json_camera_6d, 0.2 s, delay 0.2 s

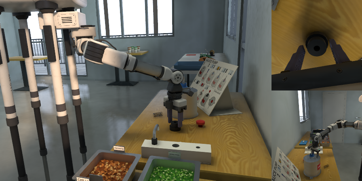R 187 152 1120, 5 97 25, 55 18 -82, 58. Base. Camera 467, -5 -97 -25
{"arm": {"position": [0.187, 0.152, 1.120], "rotation": [0.836, -0.178, 0.519, 0.546, 0.179, -0.818], "gripper": 0.058}, "base": [0.000, 0.000, 0.000]}

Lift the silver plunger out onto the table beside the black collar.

{"arm": {"position": [0.186, 0.128, 1.115], "rotation": [0.835, -0.187, 0.518, 0.547, 0.175, -0.819], "gripper": 0.058}, "base": [0.000, 0.000, 0.000]}
